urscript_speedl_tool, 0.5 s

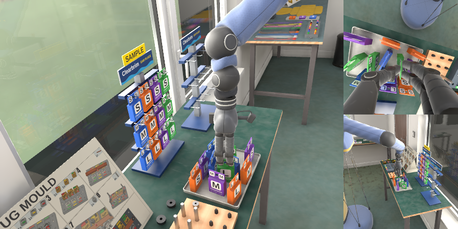R 101 579 685, -4 99 -12, -26 -13 -96, 0, tips 0 -11 178, 15 11 179, -15 11 179. Base. Camera 692, -6 50 86, 99 13 0

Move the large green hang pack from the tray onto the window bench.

speedl(in_tool([0.001, 0.018, -0.141, 0.00, 0.00, 0.00]), a=5)
rq_move(255)
set_thumb([0.000, 0.014, -0.009])
set_index([0.000, -0.009, -0.004])
set_middle([0.000, -0.009, -0.004])
set_base([0.000, 0.000, 0.000])
